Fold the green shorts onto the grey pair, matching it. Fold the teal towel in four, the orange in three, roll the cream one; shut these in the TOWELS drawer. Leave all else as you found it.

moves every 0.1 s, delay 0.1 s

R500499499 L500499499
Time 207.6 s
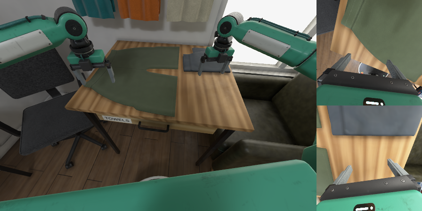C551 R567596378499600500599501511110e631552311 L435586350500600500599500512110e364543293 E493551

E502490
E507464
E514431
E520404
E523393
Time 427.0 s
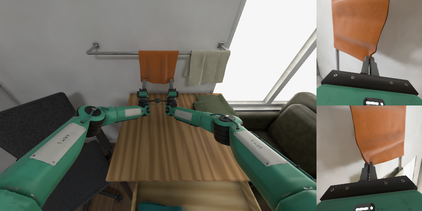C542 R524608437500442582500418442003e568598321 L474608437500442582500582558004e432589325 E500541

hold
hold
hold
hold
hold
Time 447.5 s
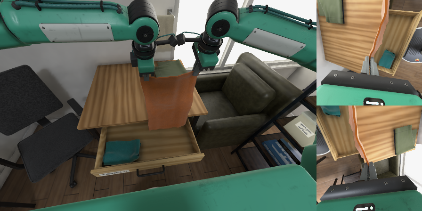C549 R538576356496596529487471595003e627543314 L488576349495596529513529405004e402519309 E491549

R502505499 L502505499
R500501499499500500500
hold
hold
hold
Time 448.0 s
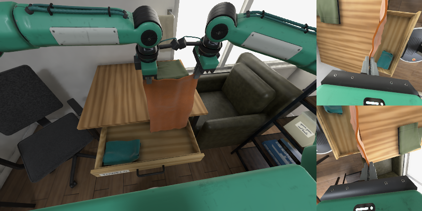C549 R540578357496597525486474596003e627544314 L489578350496597526514526404004e403520310 E491549

hold
hold
L498500499
hold
hold
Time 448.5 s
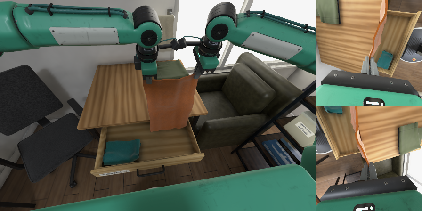C549 R540578357496597525486474596003e627544314 L489578350496597526513526404004e402520310 E491549

hold
hold
hold
hold
hold
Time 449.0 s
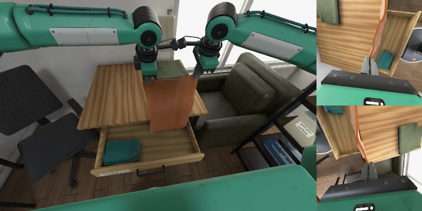C549 R540578357496597525486474596003e627544314 L489578350496597526513526404004e402520310 E491549

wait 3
R497500500 L498500500
R496501501 L496501501
R494501502 L494501502
R493501502 L493502502
R492502503 L492503503
R492503503 L492503503
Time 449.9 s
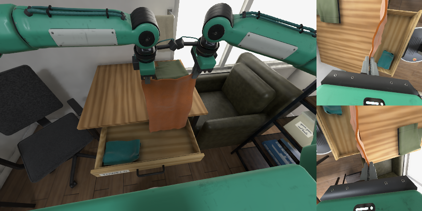C549 R537579358496597525486474596003e625544316 L487580351496597526513526404004e400522310 E491549

R493504503 L493503503
R493504502 L494503502
R494503502 L495504502
R495503501 L495504501500500499500
R497505500 L497504499
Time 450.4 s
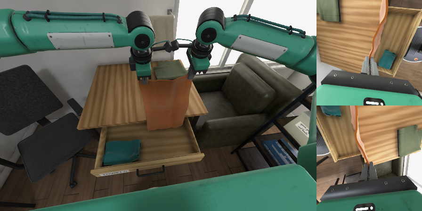C549 R534582360496597525486474596003e622545318 L484582353496597526513526404004e398524309 E491549

R499506498 L498505498499500500500
R500506497 L500506497
R500506496499501500500 L500506496
R500506496 L500506496
R500505495499500499500 L499506495499500499500
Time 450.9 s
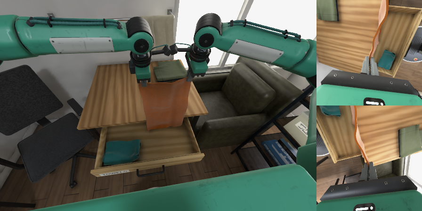C549 R534585360496597525487475596003e622546318 L484585353496597525514525404004e398525310 E491549

R500505491 L500505491
R500504487498500500500 L500504488498500500500
R501503484498500500500 L501504484e500499500
R502503483498500500500 L502503482498500500500
R502504482498500499500 L502503482
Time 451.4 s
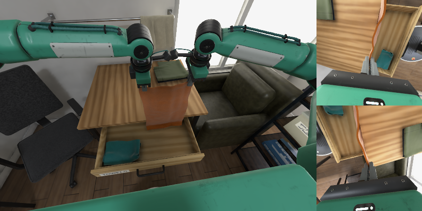C549 R535588355497597523487477596003e624548317 L484588348497597523514523404004e398526310 E491549

R502504482498500499500 L502505482498500499500
R501506484 L501508484
R501510485498500500500 L501510484498500500500
R502513485e503504497 L501512484
R502514484e505504496 L502513484499500500500
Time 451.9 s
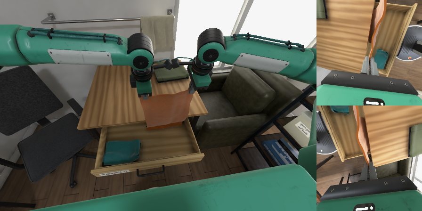C549 R536593346498598519487480597003e627550315 L485593339497598519514520403004e397528311 E491549

R501513485499500500500e504504497 L501514485499500499500
R501513486498500500500 L501513486498500499500
R500510489 L500511489
R500508491499500500500 L500508491
R500504494 L500504494
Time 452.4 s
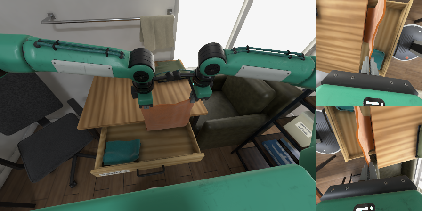C549 R537600340497598518487482597003e629552313 L486600332498598517514517403004e397531311 E491549

hold
hold
hold
hold
hold
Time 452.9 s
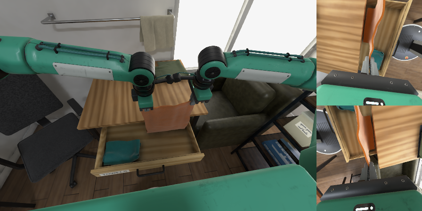C549 R537600339497598517487482598003e629552313 L486600332498598517514517403004e397531312 E491549

hold
hold
hold
hold
hold
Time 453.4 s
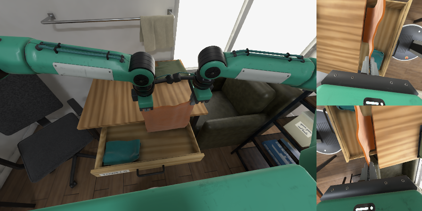C549 R537600339497598517487482598003e629552313 L486600332498598517514517403004e397531312 E491549

hold
hold
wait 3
R500499495499500499500 L499500495499500500500
R500500490 L500500490e500498500
R500500486498500499500 L500500486498500500500e501498500
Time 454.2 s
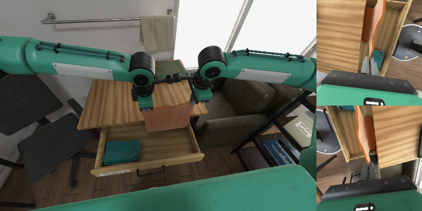C549 R537600338498599517487483598003e629552313 L486601331498599517514517402004e397531312 E491549

R501501483498500500500 L501500484498501500500e500499500
R501501482498500500500 L501501482498501500500
R501501481497500500500 L500501481498500500500
R501500482497500499500 L500500482497500500500
R501500483498500499500 L500500483
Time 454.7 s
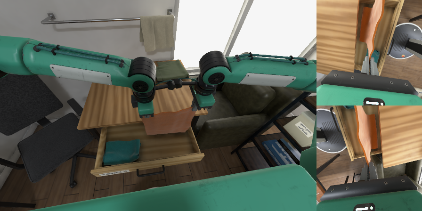C549 R538602329498599513487487598003e630552312 L487602322498599513513513402004e397531312 E491549

R500500485498499499500 L500500485498500499500
R500500488 L500500488498500499500
R500499494499500500500 L500500494
R499499497
hold
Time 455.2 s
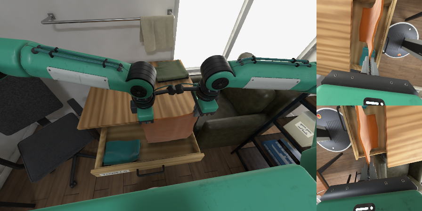C549 R538602324499599511486489598003e630552312 L488602317499599510513510401004e397531312 E491549

R499499499
L499499498
hold
hold
hold
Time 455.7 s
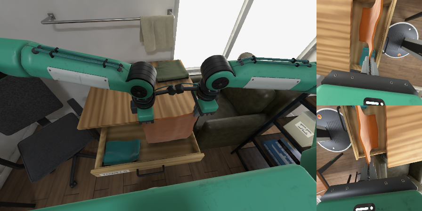C549 R538602324499599510486490598003e630552312 L488602317499599510513510401004e397531312 E491549

hold
hold
hold
hold
hold
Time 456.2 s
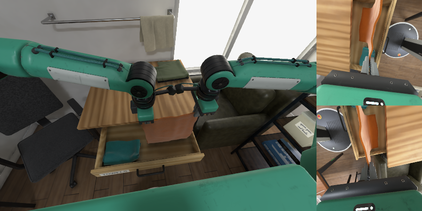C549 R538602324499599510486490598003e630552312 L488602317499599510513510401004e397531312 E491549

hold
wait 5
R499503498 L499503498
R500506497499500500500 L500506497
R500509496 L500509496499500500500
R501511495499500500500 L500511495
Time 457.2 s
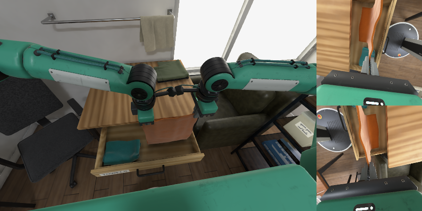C549 R538604323499600510486490599003e631554312 L488604316499600509513510401004e398533312 E491549

R501513495 L500514495
R501514495499500500500 L500515494499499500500
R500515495499500500500 L500515494
R500515495499500500500 L500515495e502506502
R500514496499500500500e501505499 L500515496
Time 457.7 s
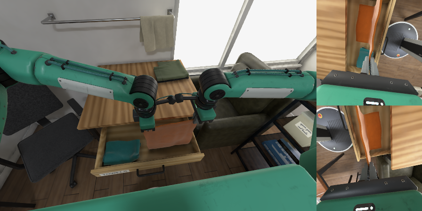C549 R539612321499600508486492599003e631558311 L488613314498600508514508401004e399537314 E491549

R500514497 L500514497499500500500
R499513501 L499513500
R499514504 L498513505500500499500
R498512509 L498512509
R497512511 L497513511501500500500
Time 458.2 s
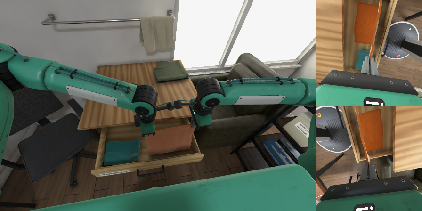C549 R539621323499600507486493599003e631562311 L488621316499600507514507401004e400542315 E491549

R497512512501500500500 L497513512
R497512513 L498512514501500500500
R497512514501500500500 L497512515501500500500
R496512516 L497513515502500500500
R496512516501500500500 L497512516
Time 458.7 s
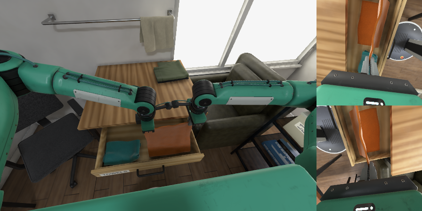C549 R538629331499600508486492599003e629565313 L487629324498600509514509401004e399547316 E491549

R497512515 L497512515
R497512514501500500500 L497512515501500500500
R497512514 L497512514
R497512514501500500500 L497512513501500500500
R497513513501500501500e494502505 L497513514
